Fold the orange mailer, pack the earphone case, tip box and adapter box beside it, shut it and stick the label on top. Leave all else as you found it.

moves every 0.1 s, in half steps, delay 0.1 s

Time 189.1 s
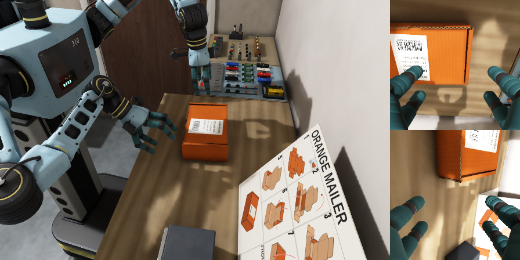C541 R474626390569572494572430495074t519455631i519545631m481545631r481455631e413595321 L506610442515599499508500600080t519548631i519452631m481452631r481547631e462536508

done
